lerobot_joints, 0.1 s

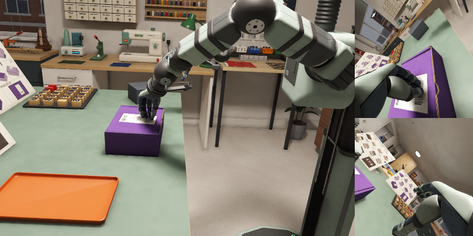R joints 146 8 10 133 -8 62 -20, 536 -128 193, 64 12 -76, 75 14 65, 81, tips 12 -10 103, 18 88 104, 3 89 105, -11 90 103. L joints 122 25 31 91 3 -14 -63, 582 107 86, 4 -6 -100, -64 77 -7, 6, tips 13 -30 105, 17 -49 106, 3 -49 105, -11 -50 102. Torso joints 713. Base. Camera 415 1037 442, 8 -93 -36, -99 -10 5
{"right_j1.pos": 146.4, "right_j2.pos": 7.5, "right_j3.pos": 9.8, "right_j4.pos": 133.1, "right_j5.pos": -7.6, "right_j6.pos": 62.0, "right_j7.pos": -19.5, "right_grip.pos": 100, "right_thumb_x.pos": 12.4, "right_thumb_y.pos": -10.5, "right_thumb_z.pos": 102.8, "right_index_x.pos": 18.1, "right_index_y.pos": 88.4, "right_index_z.pos": 104.5, "right_middle_x.pos": 3.0, "right_middle_y.pos": 89.5, "right_middle_z.pos": 105.1, "right_ring_x.pos": -10.9, "right_ring_y.pos": 89.9, "right_ring_z.pos": 102.6, "left_j1.pos": 121.8, "left_j2.pos": 24.6, "left_j3.pos": 30.7, "left_j4.pos": 91.0, "left_j5.pos": 3.4, "left_j6.pos": -13.6, "left_j7.pos": -62.6, "left_grip.pos": 8, "left_thumb_x.pos": 12.6, "left_thumb_y.pos": -30.0, "left_thumb_z.pos": 104.6, "left_index_x.pos": 17.3, "left_index_y.pos": -48.8, "left_index_z.pos": 105.7, "left_middle_x.pos": 3.3, "left_middle_y.pos": -49.1, "left_middle_z.pos": 105.3, "left_ring_x.pos": -10.6, "left_ring_y.pos": -49.5, "left_ring_z.pos": 101.9, "t1.pos": 712.8, "forward.pos": 0.0, "left.pos": 0.0, "turn_left.pos": 0.0}

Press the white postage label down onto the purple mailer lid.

{"right_j1.pos": 146.3, "right_j2.pos": 7.5, "right_j3.pos": 9.8, "right_j4.pos": 132.9, "right_j5.pos": -7.4, "right_j6.pos": 61.9, "right_j7.pos": -19.4, "right_grip.pos": 100, "right_thumb_x.pos": 12.5, "right_thumb_y.pos": -10.0, "right_thumb_z.pos": 103.2, "right_index_x.pos": 18.0, "right_index_y.pos": 89.3, "right_index_z.pos": 104.5, "right_middle_x.pos": 3.1, "right_middle_y.pos": 88.8, "right_middle_z.pos": 105.2, "right_ring_x.pos": -10.8, "right_ring_y.pos": 89.9, "right_ring_z.pos": 102.6, "left_j1.pos": 121.0, "left_j2.pos": 24.6, "left_j3.pos": 30.5, "left_j4.pos": 90.8, "left_j5.pos": 3.2, "left_j6.pos": -13.3, "left_j7.pos": -62.9, "left_grip.pos": 15, "left_thumb_x.pos": 12.6, "left_thumb_y.pos": -24.8, "left_thumb_z.pos": 106.0, "left_index_x.pos": 17.3, "left_index_y.pos": -48.7, "left_index_z.pos": 105.7, "left_middle_x.pos": 3.2, "left_middle_y.pos": -48.8, "left_middle_z.pos": 105.2, "left_ring_x.pos": -10.7, "left_ring_y.pos": -49.8, "left_ring_z.pos": 102.0, "t1.pos": 712.4, "forward.pos": 0.0, "left.pos": 0.0, "turn_left.pos": 0.0}
